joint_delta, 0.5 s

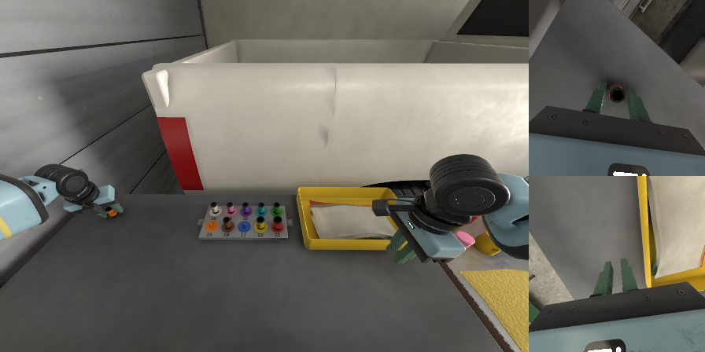R joints 96 66 -64 129 87 -100 -30, 393 -296 128, -1 0 -100, 100 0 -1, 15. L joints 100 63 -85 73 75 -64 38, 596 535 21, 28 12 -95, 41 -91 0, 37. Torso joints 400. Base. Head 0 40. Camera 201 0 514, 77 0 -64, 0 -100 0

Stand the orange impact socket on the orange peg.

L500500500500500500500484 B500500500 E500500
